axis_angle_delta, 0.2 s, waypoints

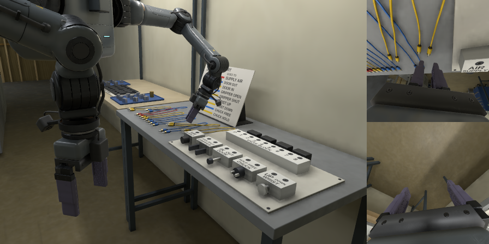R 261 -383 157, 0 0 -100, 0 100 0, 94. L 293 431 74, -46 -15 -87, 31 -95 0, 23. Base. Camera 549 -805 456, -21 93 -30, 97 23 1

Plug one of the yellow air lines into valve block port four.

right position: 0.0 0.0 0.0; rotation: 0.84 -0.54 0.01 0.1
left position: 0.0 0.0 -1.9; rotation: -0.11 0.99 0.07 0.6
base: 0.0 0.0 0.0
